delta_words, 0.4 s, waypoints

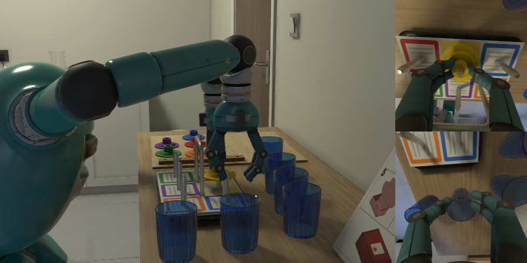R 73 298 922, 0 100 0, 99 0 12, 35, tips 0 -27 146, 12 26 147, -12 25 147. L 46 347 1133, 3 100 1, 13 1 -99, 21, tips 0 19 146, 12 -19 146, -12 -18 146. Base. Camera 436, 0 22 97, 100 1 0

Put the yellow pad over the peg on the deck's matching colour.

R close 1t500500500i500500500m500500500 L down 32 close 14t500499499i500500500m500500500 B500500500
